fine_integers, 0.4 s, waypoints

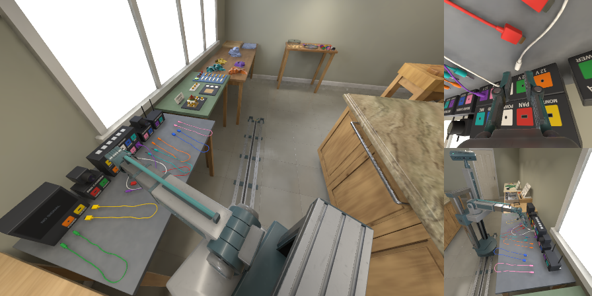R 800 74 69, 49 -5 -87, 10 100 0, 23. Base. Camera 7 109 805, 45 -52 -73, -76 -65 0
79979,7409,6876,1249,26194,-357,2264,0,0,0

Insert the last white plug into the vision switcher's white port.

83329,7304,2013,4280,25928,-1147,2264,2,-2,2
